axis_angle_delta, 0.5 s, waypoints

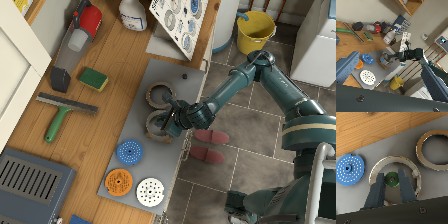R 487 -275 102, 61 -16 -78, -25 -97 0, 23. L 430 201 297, 35 -94 -7, -84 -34 42, 110. Base. Camera 354 106 1064, 11 -39 -91, -98 -19 -4

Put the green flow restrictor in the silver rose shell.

right position: 0.0 0.0 -1.3; gripper: 0.0
base: 0.0 0.0 0.0
